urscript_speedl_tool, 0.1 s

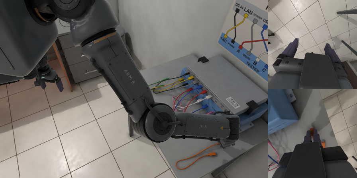R 406 796 349, 32 95 6, 21 0 -98, 12. L -444 784 660, 0 100 0, 98 0 -19, 94. Base. Camera 1604, 1 77 64, 100 -1 0

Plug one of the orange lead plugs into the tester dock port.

speedl(in_tool([0.036, -0.029, -0.114, 0.00, 0.00, 0.00]), a=5) # right
rq_move(255) # right
speedl(in_tool([0.000, 0.000, 0.000, 0.00, 0.00, 0.00]), a=5) # left
rq_move(0) # left
set_base([0.000, 0.000, 0.00])
